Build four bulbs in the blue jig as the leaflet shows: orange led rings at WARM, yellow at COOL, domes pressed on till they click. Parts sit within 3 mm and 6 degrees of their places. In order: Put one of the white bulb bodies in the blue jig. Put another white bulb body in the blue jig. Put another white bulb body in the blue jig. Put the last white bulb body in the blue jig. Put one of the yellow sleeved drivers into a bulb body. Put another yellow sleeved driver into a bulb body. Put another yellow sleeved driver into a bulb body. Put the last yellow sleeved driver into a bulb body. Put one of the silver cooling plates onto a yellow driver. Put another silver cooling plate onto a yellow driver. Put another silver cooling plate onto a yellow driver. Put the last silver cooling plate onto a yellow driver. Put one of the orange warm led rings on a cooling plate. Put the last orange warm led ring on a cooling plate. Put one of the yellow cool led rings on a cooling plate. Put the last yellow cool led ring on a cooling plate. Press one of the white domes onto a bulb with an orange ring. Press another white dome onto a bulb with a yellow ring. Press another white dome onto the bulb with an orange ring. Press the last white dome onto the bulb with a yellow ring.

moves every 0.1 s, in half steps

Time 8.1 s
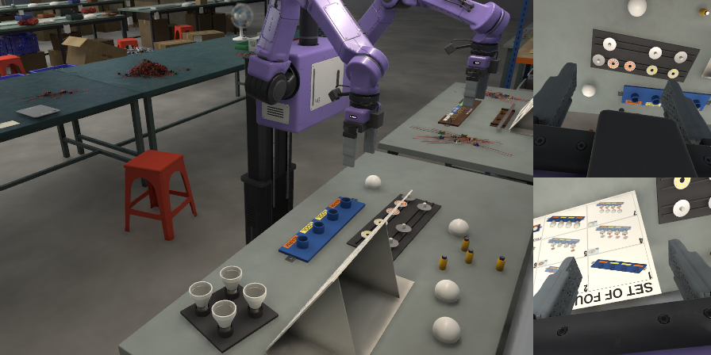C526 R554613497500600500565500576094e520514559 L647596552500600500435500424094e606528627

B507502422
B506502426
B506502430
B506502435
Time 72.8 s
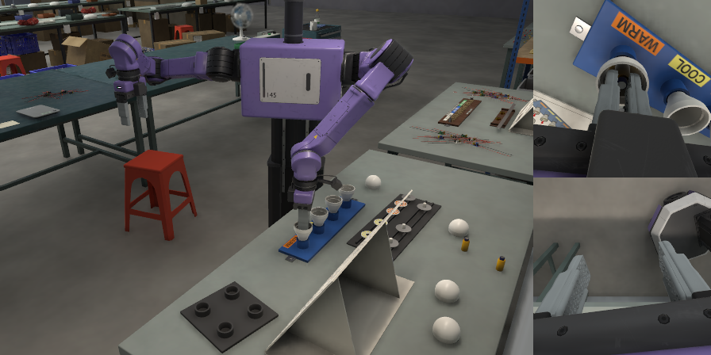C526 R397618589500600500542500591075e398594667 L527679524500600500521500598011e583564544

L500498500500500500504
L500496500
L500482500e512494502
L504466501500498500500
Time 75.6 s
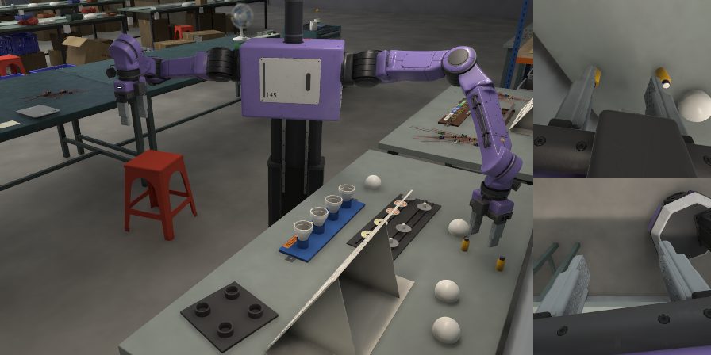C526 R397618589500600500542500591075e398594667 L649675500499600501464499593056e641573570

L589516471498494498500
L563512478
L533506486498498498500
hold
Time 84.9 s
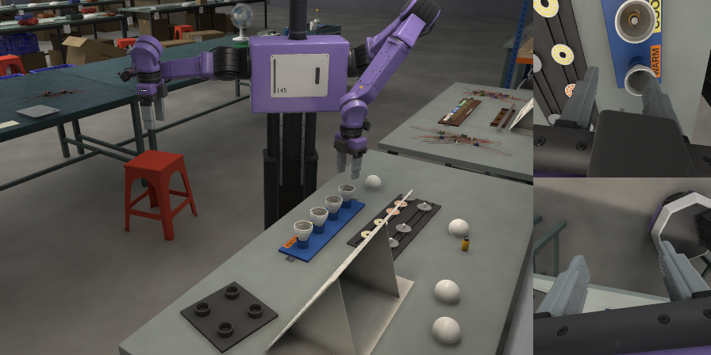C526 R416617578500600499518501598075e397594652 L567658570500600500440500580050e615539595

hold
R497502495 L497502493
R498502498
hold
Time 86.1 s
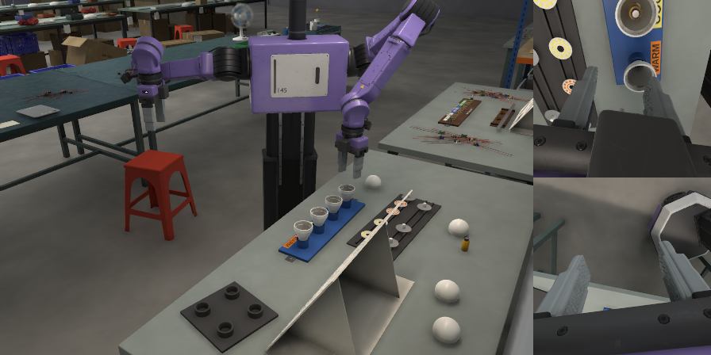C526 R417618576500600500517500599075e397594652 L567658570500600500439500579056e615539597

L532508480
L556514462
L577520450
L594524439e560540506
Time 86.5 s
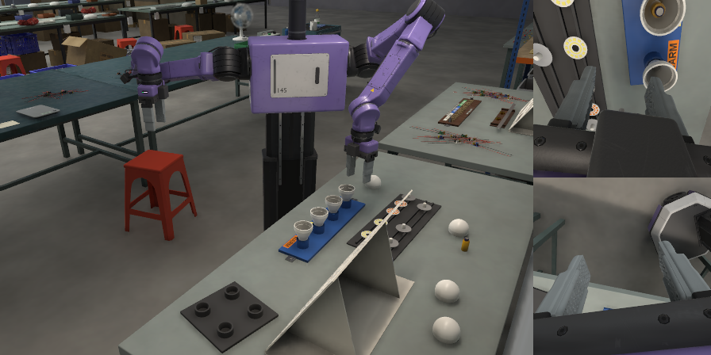C526 R416618576500600500517500599075e397594652 L574660566500600500439500579056e621543597

L599526434e562546506
L599528430
L598528428
L596528427
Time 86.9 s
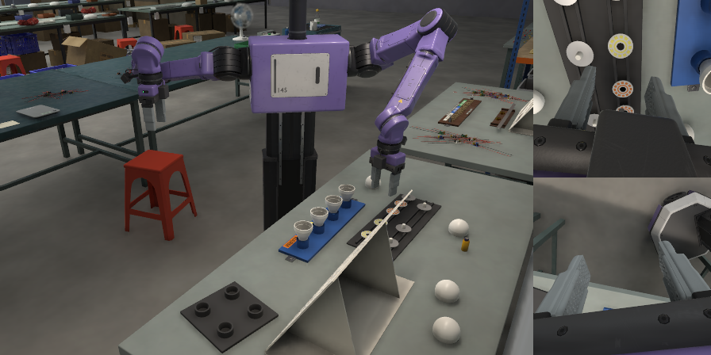C526 R417618576500600500517500599075e397594652 L593665552500600500439500579056e631551598

L594526425
L594526425
L596526425e522558492
L598524428
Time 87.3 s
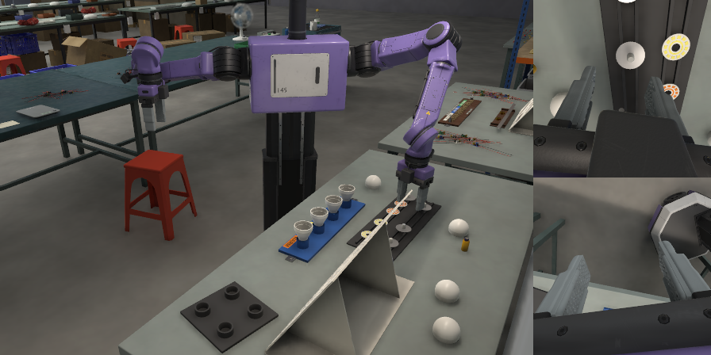C526 R417618576500600500517500599075e397594652 L610670538500600501439499579056e636561597

L599524430
L602522437
L605522443
L605520451
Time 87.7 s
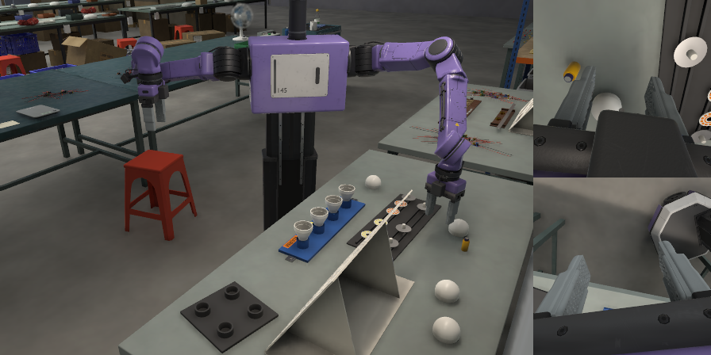C526 R417618576500600500517500599075e397594652 L629674526500600501439499579056e637571594

L600518459
L580514469
L555508478
L527504489
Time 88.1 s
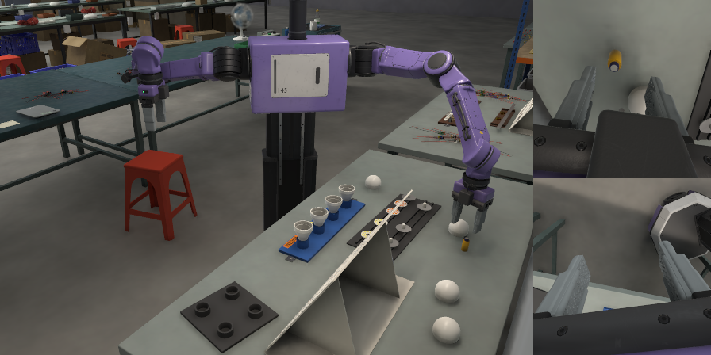C526 R417618576500600500517500599075e397594652 L644677521500600501439499579056e636580592

hold
L500498498
hold
hold
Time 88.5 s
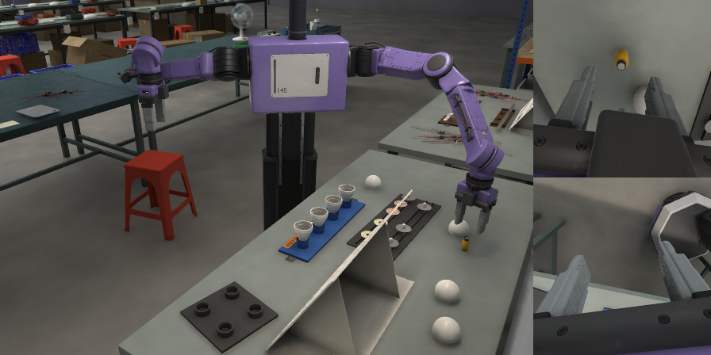C526 R417618576500600500517500599075e397594652 L646677520500600500439500579056e636581592

L500516498500500502472
L498530498
L498544498
L498544498
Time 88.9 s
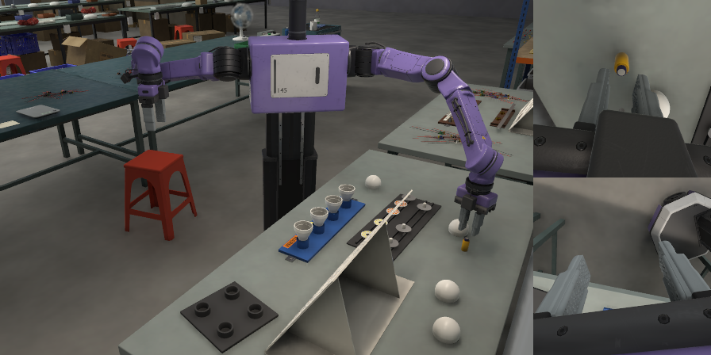C526 R417618576500600500517500599075e397594652 L646682519499600500439499579028e635584591

L500540498
L500528500
L500516500
hold
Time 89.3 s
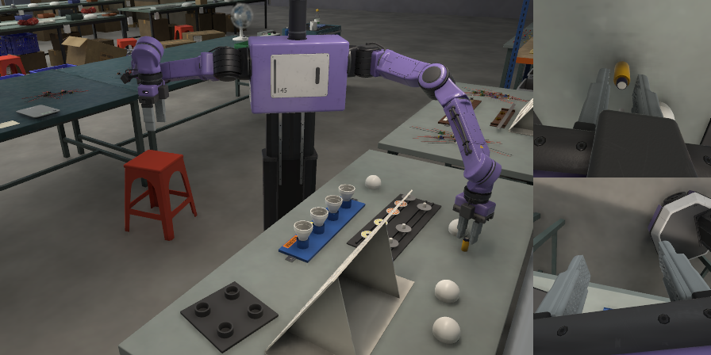C526 R417618576500600500517500599075e397594652 L646687519499600500439499579028e633589590

hold
hold
L500500500500500500480
hold
hold
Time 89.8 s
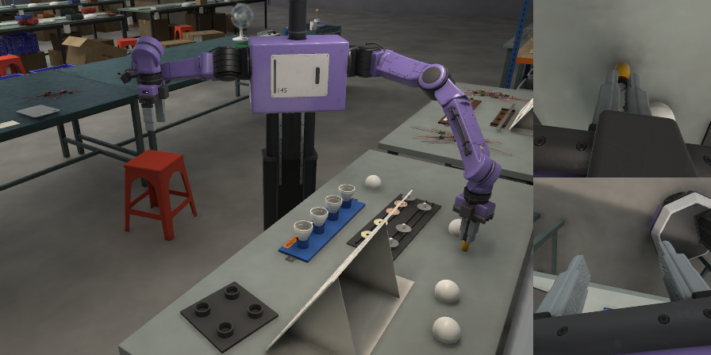C526 R417618576500600500517500599075e397594652 L646688519499600500439500579011e633589590

hold
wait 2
L500482502
L497462504e517470509
L486440511500502500500e526444521
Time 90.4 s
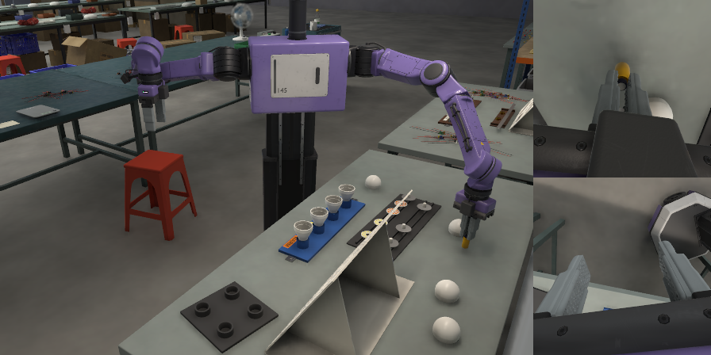C526 R417618576500600500517500599075e397594652 L645684519500600500439500579011e634587591

L467432524500504500500e533432529
L442434544500506500500
L419444559500508500500
L405458571502508500500
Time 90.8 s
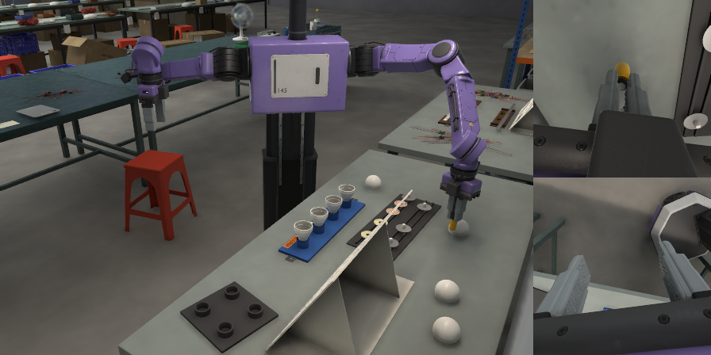C526 R417618576500600500517500599075e397594652 L634672527500600498442501582011e640573597

L397470576502506500500
L397480578502506500500e504446523
L397486580502506500500e498454518
L398486582502506500500e493458513
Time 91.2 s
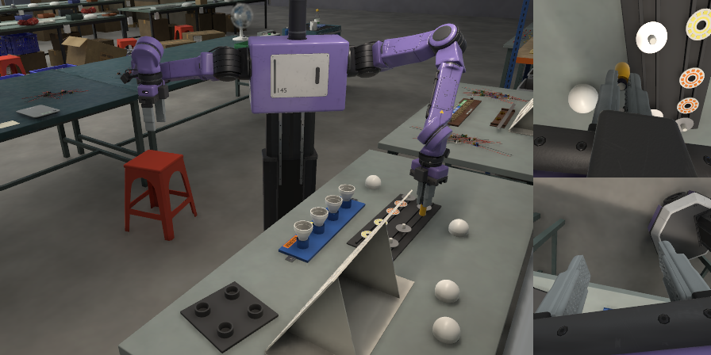C526 R417618576500600500517500599075e397594652 L616669541500600499445501584011e642562602

L398484582502506500500e486456509
L402480585502506500500e480454506
L405480587e476452506
L405480589502504500500e469454500
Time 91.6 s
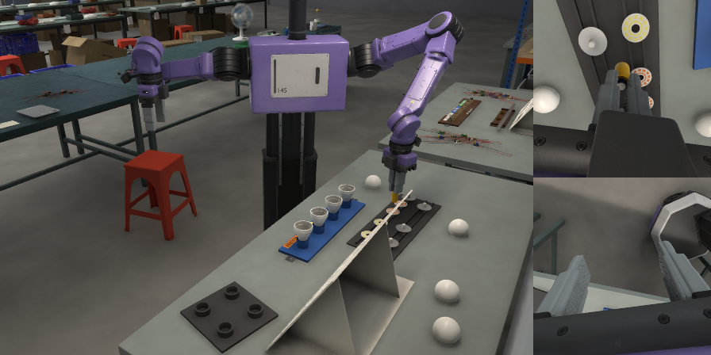C526 R417618576500600500517500599075e397594652 L599665557500600499448501585011e638553603

L405484589502504500500e462456495
L403488587502504500500e452460484
L402492585502504500500e441464478
L403494581e434468473
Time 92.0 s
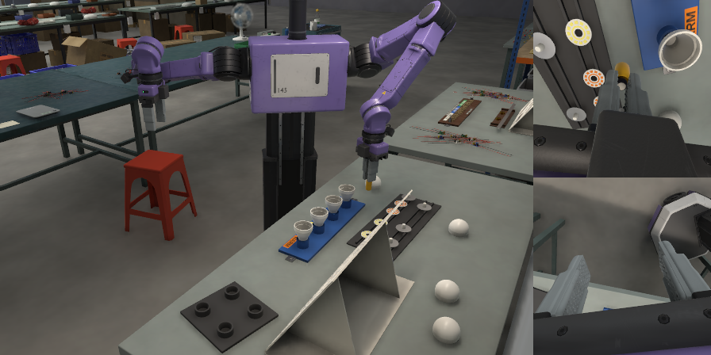C526 R417618576500600500517500599075e397594652 L581663572501600500450501587011e630545601

L410496574500504500500e432474472
L429498559e441480476
L449500541e456488483
L473500523e475496491
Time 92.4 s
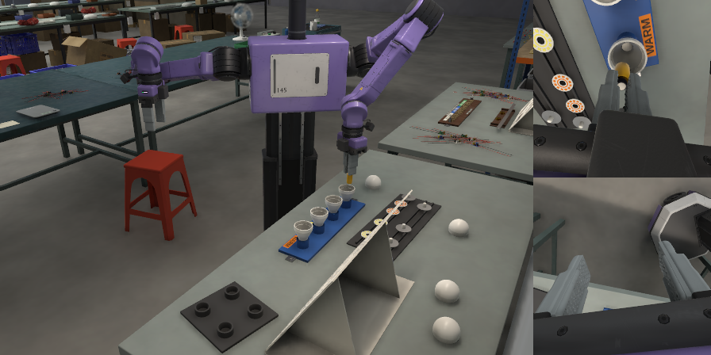C526 R416618576500600500517500599075e397594652 L570662582501600499451501587011e619541597

L488500510502500502500e491500496
hold
hold
hold
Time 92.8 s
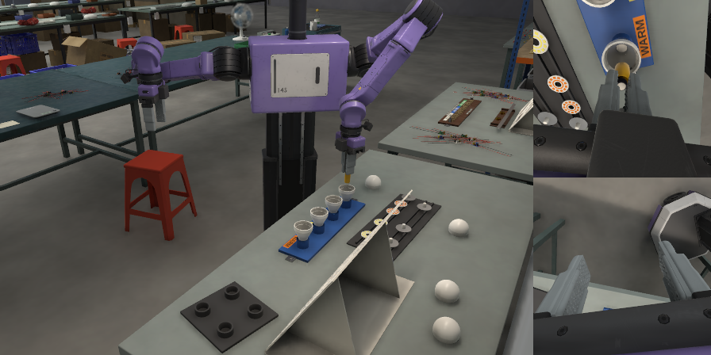C526 R417618576500600500517500599075e397594652 L568663583500600500451500587011e618541597

L502514498
L502528498
L502550498
L500562498e473538462
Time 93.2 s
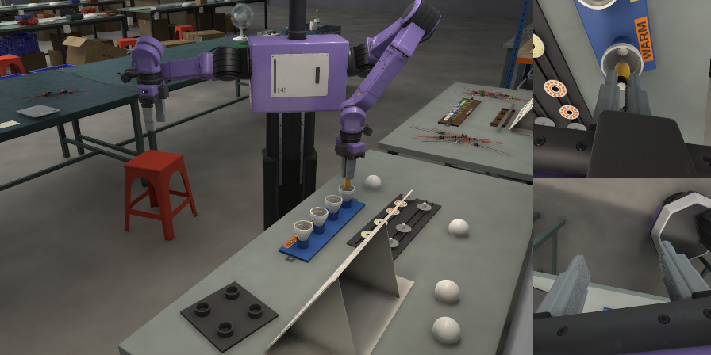C526 R417618576500600500517500599075e397594652 L569669583500600500451500587011e615543594

L500562500e477542463
L500550500
L500534500
L500526500
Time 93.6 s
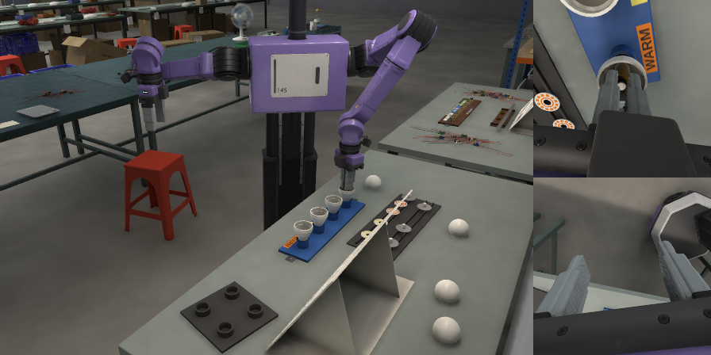C526 R417618576500600500517500599075e397594652 L569677583500600500451500587011e612550588

hold
hold
hold
L502500500
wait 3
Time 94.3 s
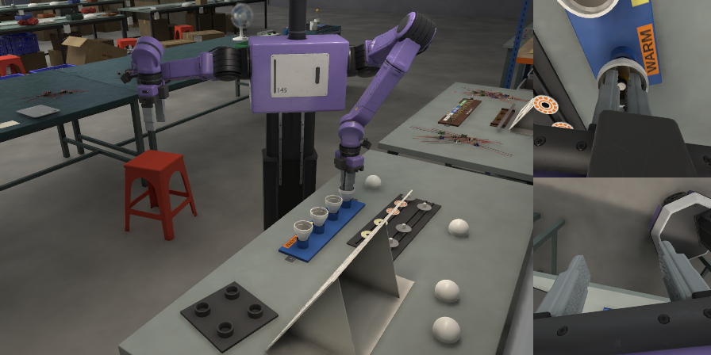C526 R417618576500600500517500599075e397594652 L569679583500600500451500587011e611551587

L500500500500500500510
L500500500500500500504
hold
hold
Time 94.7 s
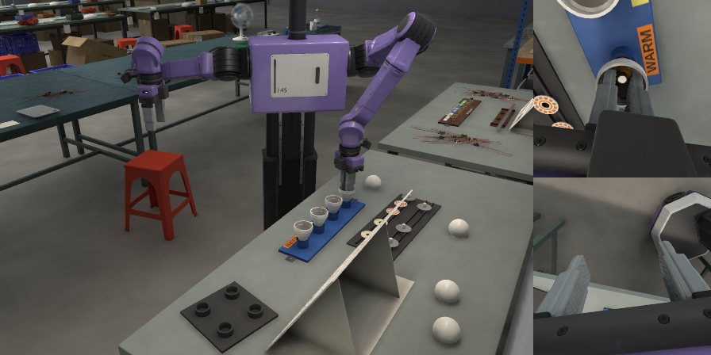C526 R417618576500600500517500599075e397594652 L569679583500600500451500587015e611551587

L500490500
L500472500
L502456492
L508448481
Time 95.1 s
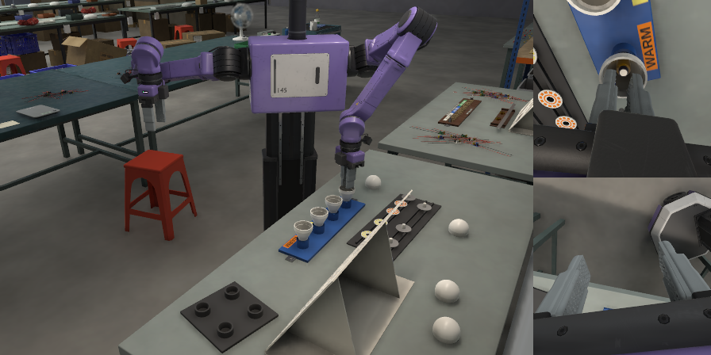C526 R417618576500600500517500599075e397594652 L569673582500600500451500587015e612548589

L517454456e541484529
L526470428e549504520
L535494403e546530503
L540514388e535548489
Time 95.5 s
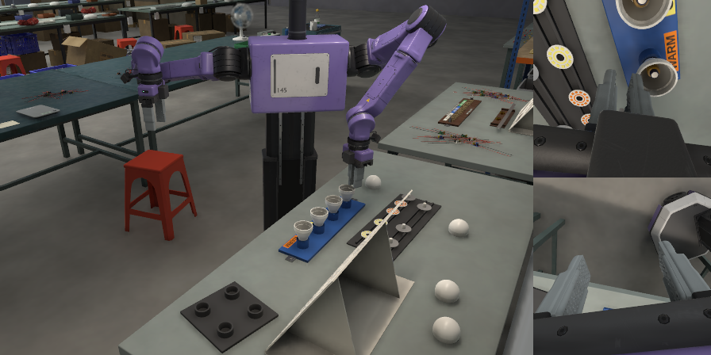C526 R417618577500600500517500599075e397594652 L574669569500600500452500587015e620548593

L544528382500502500540e524558480
L544536382500502500540e515564476
L543540384500500500534e507570473
L545540385e505572474
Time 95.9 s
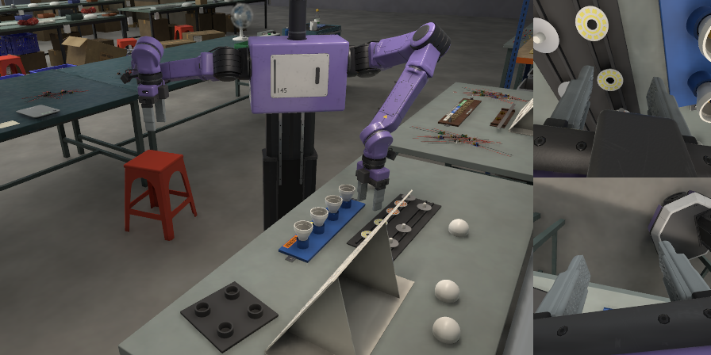C526 R417618576500600500517500599075e397594652 L581675547500600501452499588061e623559589

L549536385498500500500
L552528390
L547520405
L534512429
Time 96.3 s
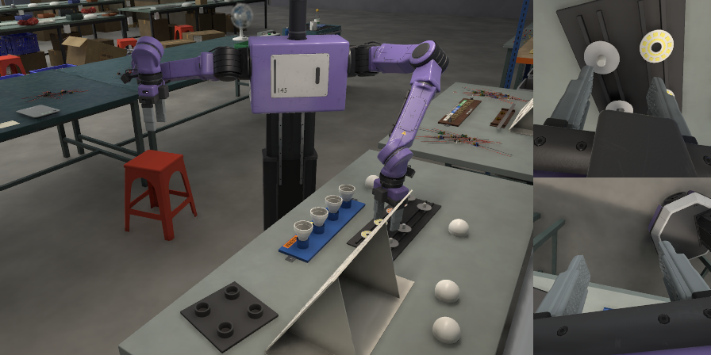C526 R417618576500600500517500599075e397594652 L590680529500600501452499588061e623571585

L521508455
hold
L504500493
hold
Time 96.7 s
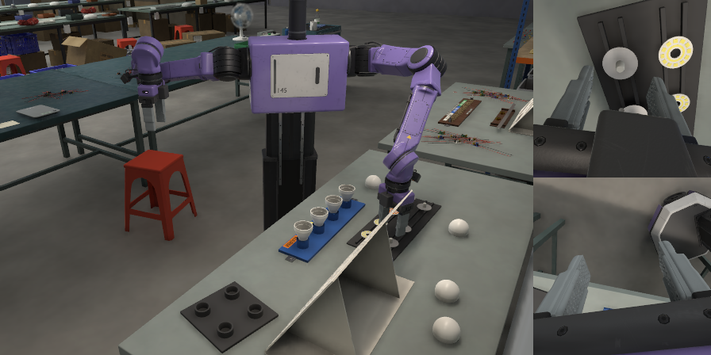C526 R417618576500600500517500599075e397594652 L592681524500600500452500588061e622575584

hold
L500514498498500500463
L503530496
L502544498
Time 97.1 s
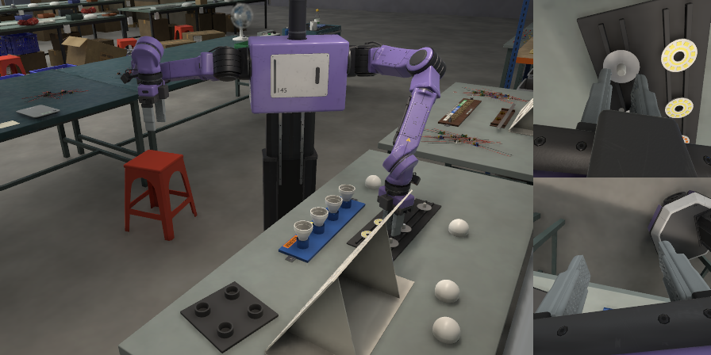C526 R417618576500600500517500599075e397594652 L592684524500600500452500588024e621576583

L502548498
L500542500e495534495
L500530500
hold
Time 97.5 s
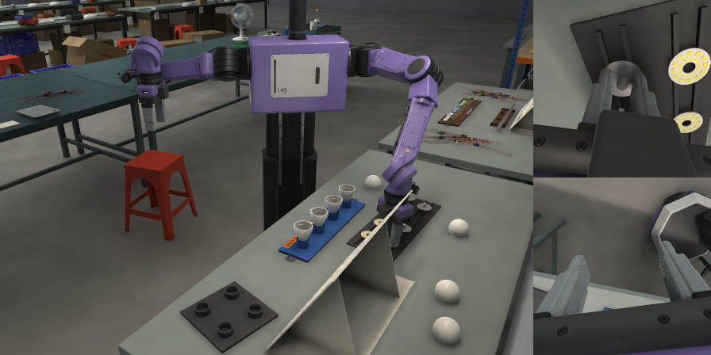C526 R417618576500600500517500599075e397594652 L592691524500600500452500588024e620582582

L500506500
hold
hold
hold
L500500500500500500484
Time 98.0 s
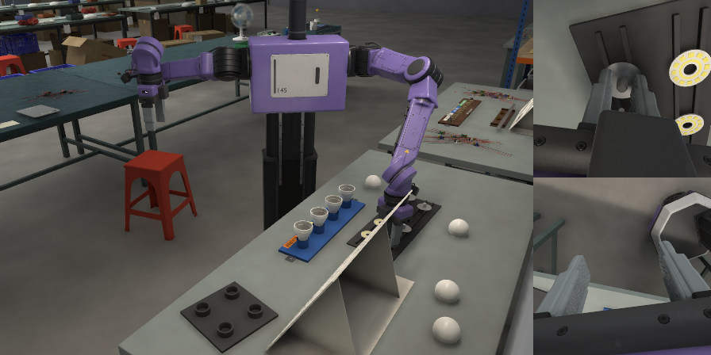C526 R417618576500600500517500599075e397594652 L592692524500600500452500588024e620582582

hold
hold
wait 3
L500480500
L496460499
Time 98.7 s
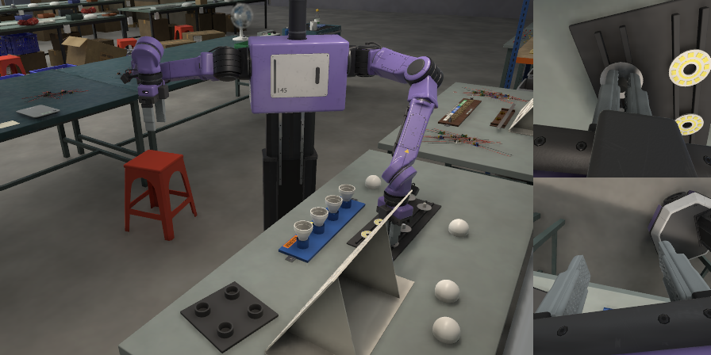C526 R417618576500600500517500599075e397594652 L592692524500600500452500588011e620582582

L482442500
L459438502
L426444504
L400454503e452472484
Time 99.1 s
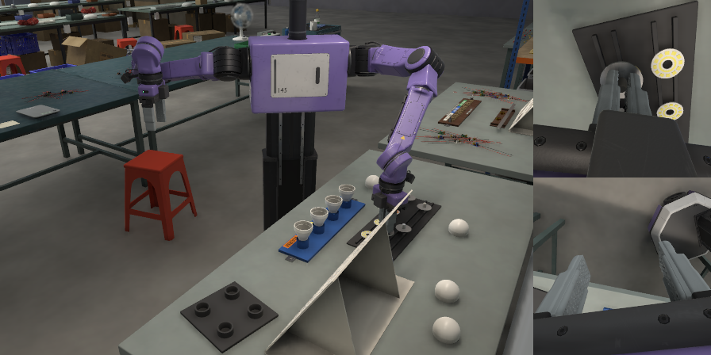C526 R417618576500600500517500599075e397594652 L588682524500600499452501588011e618574582

L382466501e437484479
L374474500e429496478
L372476499
L372474497
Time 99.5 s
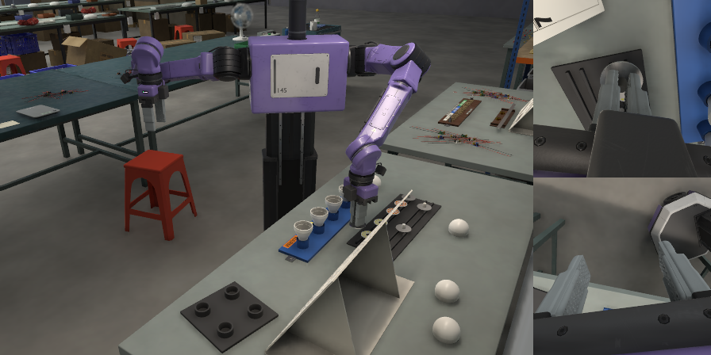C526 R417618576500600500517500599075e397594652 L563675524500600500452500588011e606572579

L373470495
L374468496
L378470498e420512494
L386472500500502500500
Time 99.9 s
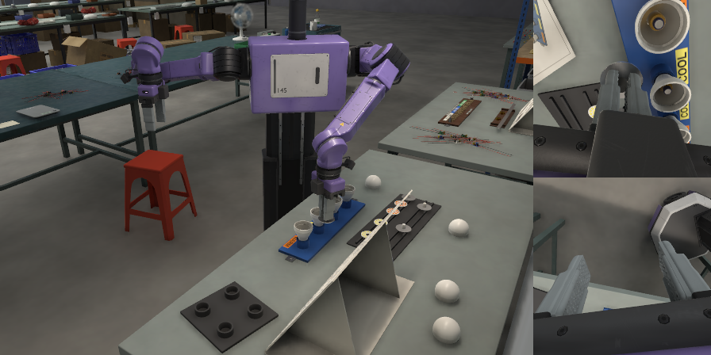C526 R416618576500600500517500599075e397594652 L541669524500600500452500588011e590572577

L410478501
L436486502
L467492500
hold
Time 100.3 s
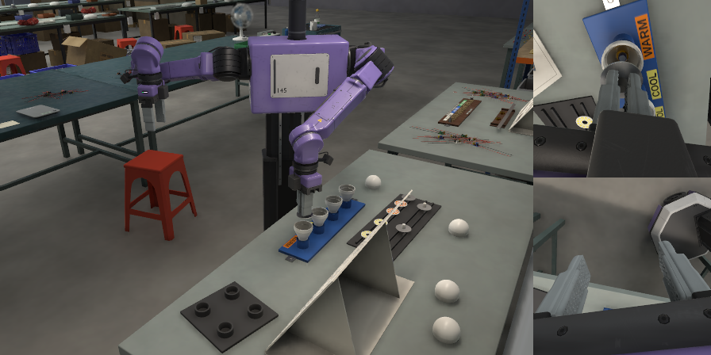C526 R416618576500600500517500599075e397594652 L527666524501600500453500588011e580574577

L498498500
hold
hold
L500518500
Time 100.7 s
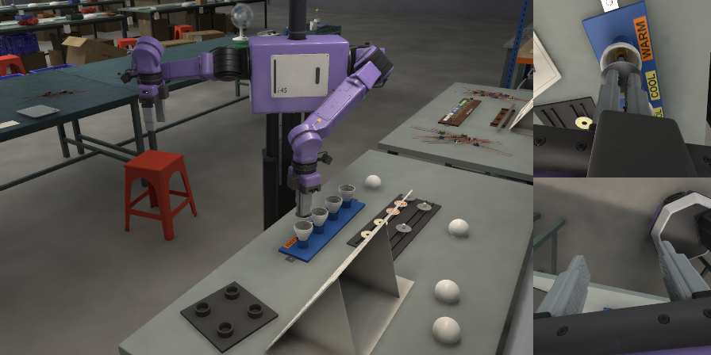C526 R417618576500600500517500599075e397594652 L527666524500600500453500588011e580574578

L502534498
L502548498
L502548498500500502500
L500542500
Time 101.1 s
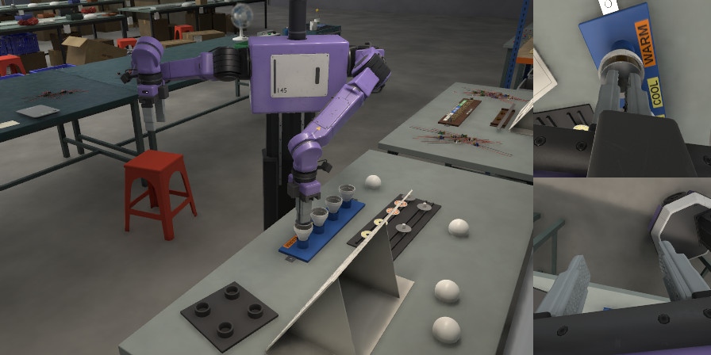C526 R417618576500600500517500599075e397594652 L527672524500600500453500588011e579579577

L500530500
L500518500
hold
hold
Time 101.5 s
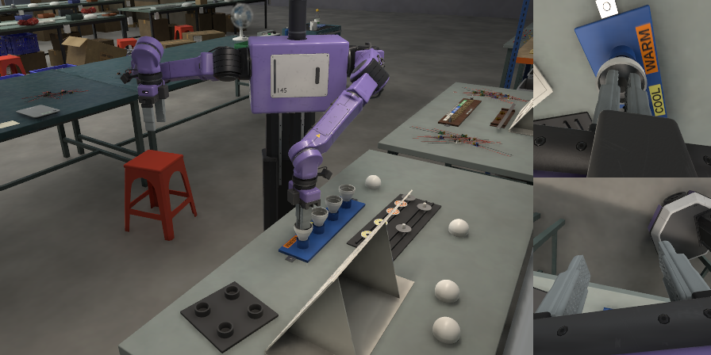C526 R416618576500600500517500599075e397594652 L527678524500600500453500588011e578582577

hold
L500500502500500500510
L500500500500500500504
hold
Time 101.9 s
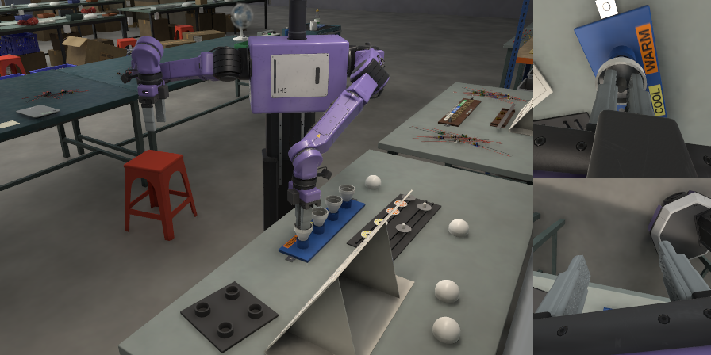C526 R417618576500600500517500599075e397594652 L527678524500600500453500588015e578582577

hold
L500496502
L502482502
L504466501
L512452502
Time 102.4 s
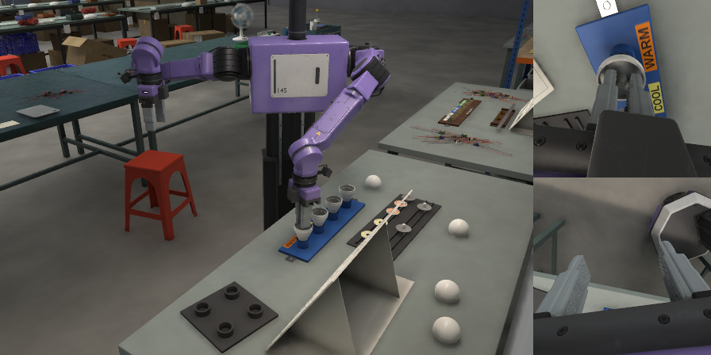C526 R417618576500600500517500599075e397594652 L527675524500600500453500588015e579580577

L525448507
L552456514e557448501
L581470522e579450503
L604490529e592456508
